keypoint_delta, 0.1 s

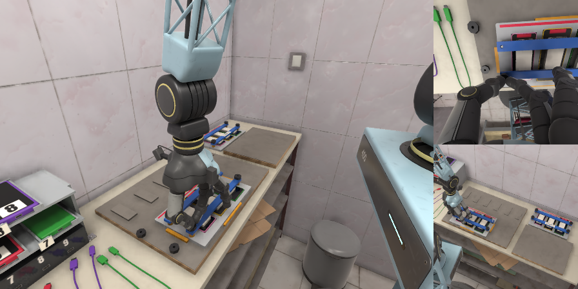R -53 370 384, 0 100 -1, 61 0 79, 0, tips 0 -13 176, 30 102 174, 0 9 178, -30 94 176. Camera 447, 0 43 90, 100 -1 0

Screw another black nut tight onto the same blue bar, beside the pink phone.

R499501500497500505501500501t500521489i500499501m500466480r500500500
